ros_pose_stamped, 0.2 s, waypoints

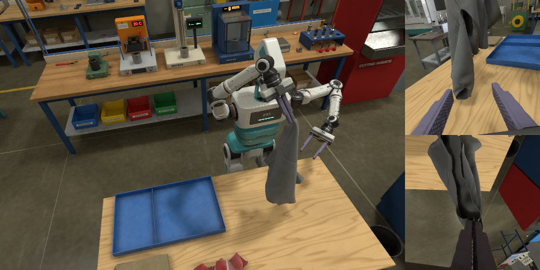R 480 -77 678, 56 32 -76, -8 94 34, 3. L 375 179 265, 47 -81 -34, -87 -50 0, 70. Base. Camera 1160 -601 1386, -70 14 -70, 24 97 -4
right_pose: {position: {x: 0.4796, y: -0.0768, z: 0.6779}, orientation: {x: 0.011, y: 0.939, z: 0.175, w: 0.296}}
right_gripper: {position: 0.0035}
left_pose: {position: {x: 0.3753, y: 0.1793, z: 0.2650}, orientation: {x: 0.710, y: -0.409, z: 0.496, w: 0.288}}
left_gripper: {position: 0.0703}
base: {forward: 0.0000, left: 0.0000, turn_left: 0.000}

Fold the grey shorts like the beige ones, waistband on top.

right_pose: {position: {x: 0.4858, y: -0.0726, z: 0.6794}, orientation: {x: 0.116, y: 0.931, z: 0.209, w: 0.277}}
right_gripper: {position: 0.0055}
left_pose: {position: {x: 0.3750, y: 0.1794, z: 0.2651}, orientation: {x: 0.709, y: -0.409, z: 0.496, w: 0.288}}
base: {forward: -0.0004, left: 0.0000, turn_left: 0.000}
